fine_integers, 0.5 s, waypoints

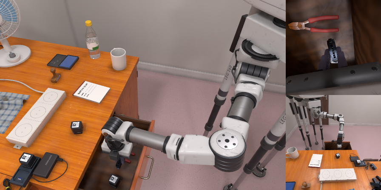R 768 -82 660, -1 1 -100, -71 70 1, 19. Camera 887 336 1486, -34 -61 -72, -87 49 -1
76767,-8183,66042,12098,-28888,-157,1889

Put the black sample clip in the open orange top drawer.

76696,-8196,59897,12118,-28926,-45,0
